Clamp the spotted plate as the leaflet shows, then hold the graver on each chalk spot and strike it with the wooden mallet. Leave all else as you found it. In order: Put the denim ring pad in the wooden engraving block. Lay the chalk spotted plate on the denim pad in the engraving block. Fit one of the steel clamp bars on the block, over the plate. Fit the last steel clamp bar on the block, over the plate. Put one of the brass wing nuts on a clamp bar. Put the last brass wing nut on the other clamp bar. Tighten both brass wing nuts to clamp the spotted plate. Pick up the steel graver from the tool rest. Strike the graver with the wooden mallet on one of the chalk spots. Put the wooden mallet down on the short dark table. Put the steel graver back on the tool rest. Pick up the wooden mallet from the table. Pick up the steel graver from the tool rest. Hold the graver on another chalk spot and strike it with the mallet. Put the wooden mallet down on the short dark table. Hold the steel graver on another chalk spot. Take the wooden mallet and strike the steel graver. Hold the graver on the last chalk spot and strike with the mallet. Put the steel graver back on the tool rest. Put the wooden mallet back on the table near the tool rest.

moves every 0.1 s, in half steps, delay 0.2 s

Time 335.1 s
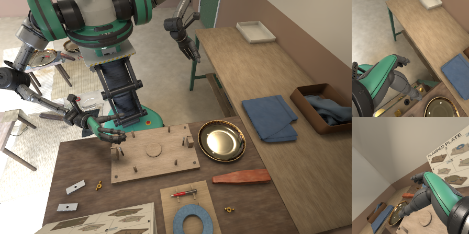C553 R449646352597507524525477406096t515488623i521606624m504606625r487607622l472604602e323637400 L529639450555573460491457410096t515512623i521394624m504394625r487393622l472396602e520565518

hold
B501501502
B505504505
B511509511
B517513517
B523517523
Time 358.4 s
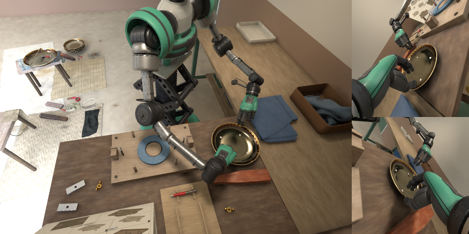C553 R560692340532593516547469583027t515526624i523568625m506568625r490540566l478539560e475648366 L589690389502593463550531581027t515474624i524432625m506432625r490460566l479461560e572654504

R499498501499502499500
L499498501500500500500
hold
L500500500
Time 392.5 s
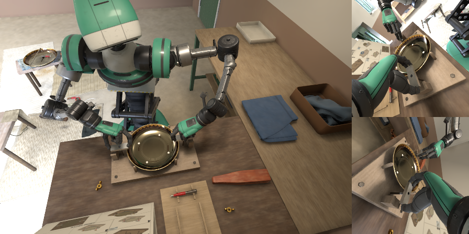C553 R441677345513589457598497522068t515505624i524590626m506586625r490543556l478542551e351679392 L512680359495600497598506520070t515495626i523410626m506410625r489457556l478458551e560618441

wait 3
R499498501 L500496503
Lt500475498m501511498
hold
hold
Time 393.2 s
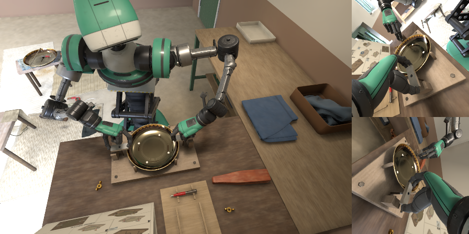C553 R441677345513589457598497522068t515505624i524590626m506586625r490543556l478542551e351679392 L512679359495600497598505520070t515495626i523410626m506410625r489457556l478458551e560618441

hold
R499508501 L499510501
R499520501497502500500 L499520501
R499526501 L499528501
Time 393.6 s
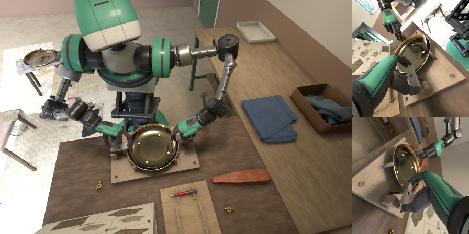C553 R441677345513589457598496522068t515505624i524590626m506586625r490543556l478542551e351679392 L512679359495600497598506520070t514495626i524410626m507410625r489457556l478458551e560618441

R499524501496500498500t501523499i498487500m500491499 L500526500501498501500t502481500i499510500m499508499
R500516503t500508500i499495500m500497500 L500516500t501494500i500503500m500503500
Rt500499500i500501500m500501500 Lt500501500i500499500m500499500
Rt500499500i500501500m500502500 Lt500501500i500499500
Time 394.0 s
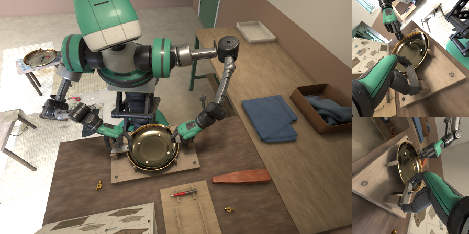C553 R441682345513588455598496521069t515504625i524590626m506586626r490543556l478542551e349681395 L511684359495600497598506521071t514496625i524410626m507409625r489457556l478458551e561619440

Rt500498500i500502500m500503500 L500502500500500500500t500502500i500498500m500498500
Rt500498500i500502500m500503500 Li500497500m500498500
Rt500494500i500506500m500507500r500499501l500499501 Lt500502500m500497500
Rt500493500i500507500m500509500r500499502l500498504 Lt500503501m500498500
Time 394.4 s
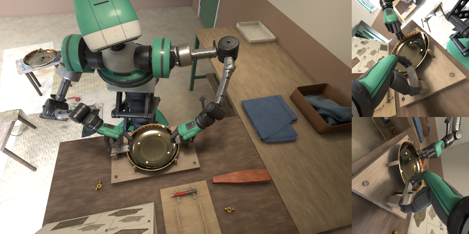C553 R441682345513588455598496521073t515502624i524592625m506588626r490543556l478542551e349681396 L511685359495600497598505521075t514498625i524408626m507408625r489457556l478458551e561619440

Ri500504500r500498506l500499503
Rt500498500r500499504l501499505
R501498499i500499500r500498506l501499504 L501502501t501502500
R501486499r500499505l501499504 L501490501
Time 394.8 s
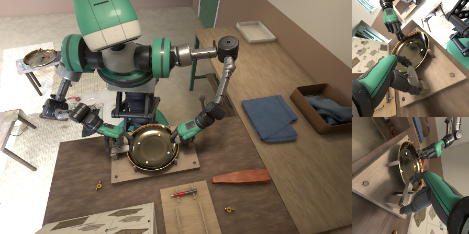C553 R441682345513588455598496521088t515495624i524599625m507597626r490542560l478540554e349681395 L511684359495600497598505521078t513499626i524406626m507405625r489457556l478458551e561619440

R500470500r500499503 L501474501
R500448500r500500502l500500502 L500450500i500499500
R500436500l500500501 L500436500t500501499i500498500m500496500r500500503l500501501
R500454500r500500501 L500454503t501502499i500497500r500501504l501502505
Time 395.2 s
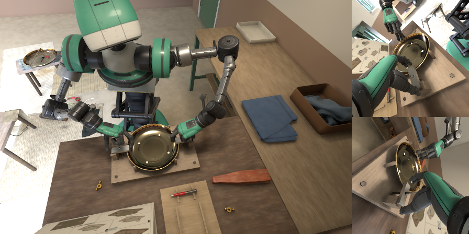C553 R441679345513588455598496521088t515495624i524598625m507598626r490540565l479539559e350680394 L511681359495600497598506521080t514501626i524406626m507405625r489457556l478458551e561619441

R500482500 Lr501504505l500502504
L500498500t500502499r500502506l501502506
Lt500502499i500499499r500500504
Lr500499503l501500504
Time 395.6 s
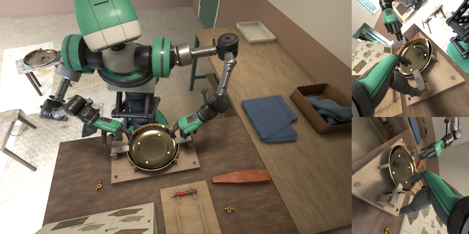C553 R441671345513588455598496521088t515495624i524598625m507598626r490540566l479539560e352677390 L511674360495600497598506521085t515503625i524403626m507402625r490460561l478460555e560617442

Lr500500502
L501500499
L509498486499496499500l500500501
L524496467494490497500r500500501
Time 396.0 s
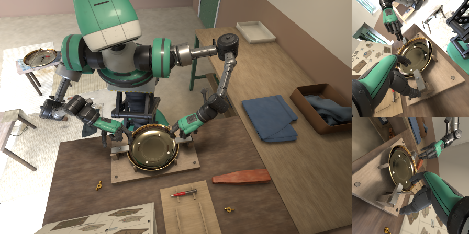C553 R441671345513588455598496521088t515495624i524598625m507598626r490540566l479539560e352677390 L511674359495600497598506521087t515504624i524402625m507402625r490459565l479461559e560617442

L543492444489482497500e506528486
L562488423485474495500e508546479
L577486404485464495500e508560471
L592488390485456495500e506568459
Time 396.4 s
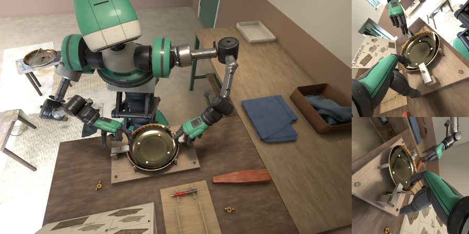C553 R441671345513588455598496521088t515495624i524598625m507598626r490540566l479539560e352677390 L518673351497600492596505529087t515504624i524402625m507402625r490460566l478461560e561620440

L604490382485448498500
L611498381487442501500
L612508383490438504500e484570430
L605520387495438507500e473564421
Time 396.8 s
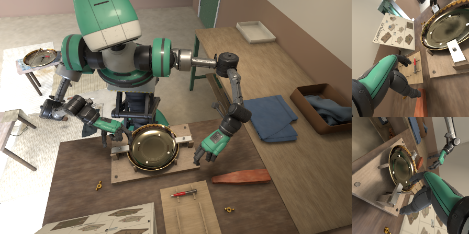C553 R441671345513588455598496521088t515495624i524598625m507598626r490540566l479539560e352677390 L537671328503598482582508557087t515504624i524402625m507402625r490460566l479461560e562634432

L590530395500438508500e465556415
L570544405504440510500e458550416
L551554417507442510500e454542420
L533558426511448509500e448530423
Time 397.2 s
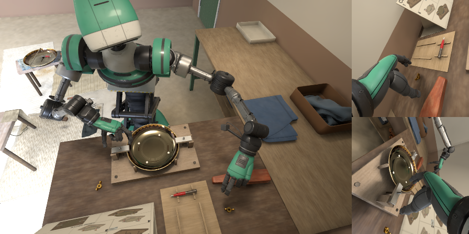C553 R441671345513588455598496521088t515495624i524598625m507598626r490540566l479539560e352677390 L558677304504599484545512588087t515504624i524402625m507402625r490460566l479461560e554650411

L515556440512456508500e449520430
L501552450514464506500e449512439
L493546463511472503500e457508450
L488534473510478502500e466504463
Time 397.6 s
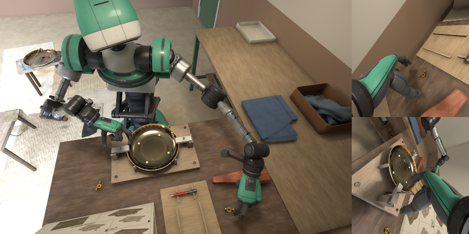C553 R441671345513588455598496521088t515495624i524598625m507598626r490540566l479539560e352677390 L562688293501600493518506598087t515504624i524402625m507402625r490460566l479461560e546654399

L491522484506486500500
L495510491503492500500
hold
hold
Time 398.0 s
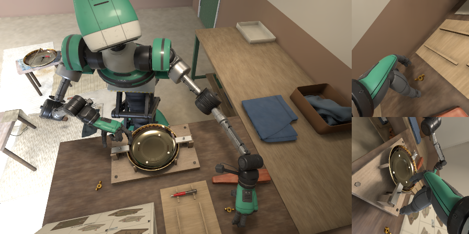C553 R441671345513588455598496521088t515495624i524598625m507598626r490540566l479539560e352677390 L560694288500600500504500600087t515504624i524402625m507402625r490460566l479461560e539655391

hold
R482482465513512502500t500505500i500495500m500495500 Lt500494500i500507500m499506500
R462470429525524501500t500511500i500490500m500490500 Lt500488500i500512500m499511500
R450478405535532503500t500512500i500489500m500488500 Lt500487500i500513500m500513500
R450506405541534503500t500511500i500489500m500488500 Lt500488500i500513500m500512500
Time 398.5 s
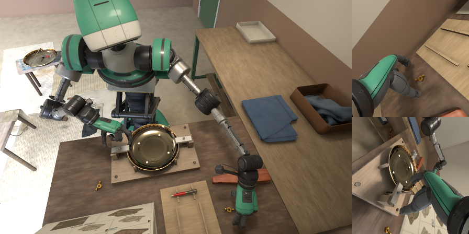C553 R440671343511590457598496519086t515496624i524597626m507597626r490540566l479539560e352676389 L560694288500600500503500600085t515503624i524404625m507403625r490460566l479461560e539655391

R450530407540536502500t500511500i500489500m500488500 Lt500488500i500513500m500512500
R454550415535534503500t500511500i500489500m500488500 Lt500489500i500512500m500512500
R458568425530528503500t500510500i500488500m500488500 Lt500490500i500506500m500512500
R466582436524522502500t500510500i500495500m500494500 Lt500492500i500504500m500505500
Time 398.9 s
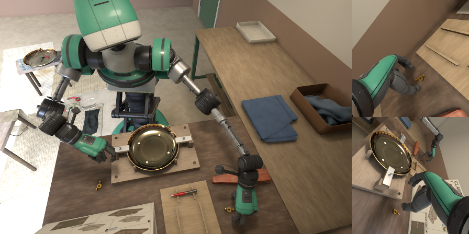C553 R428672323503599485600496491053t515512625i524581626m506580626r490540566l479539560e356668382 L560694287500600500503500600049t515486624i524423625m506420625r490460566l479461560e539655391

R472594449515514502500t500502500i500494500m500496500 Lt500498500i500503500m500504500
R479592462507508502500t500503500i500497500 Lt500498500
R487562480m500498499 Lt501496499i500502500m500504499r500500499l500500499
R495524494t500508499i500496499m500496499r500500499l500500499 Lt500499500m500501500r500501500l501500500
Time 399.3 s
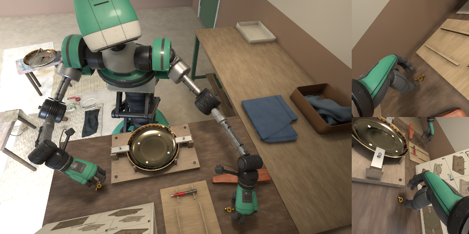C553 R422686312500600500598500478035t515521625i524573626m506571626r490540566l479539560e359668382 L560694287500600500503500600034t515478624i524428625m506428625r490460566l479461560e539655391

Rt500502500i500499500m500499500r500500501l501500500 Lt500496500i500502500m500502500r500500499
Ri500501500m500501500 Lt500501500i500500501m500499500r500500501
R500504500r500500501 L499504501m500499500
R500526500i500501500 L493530504i500499500
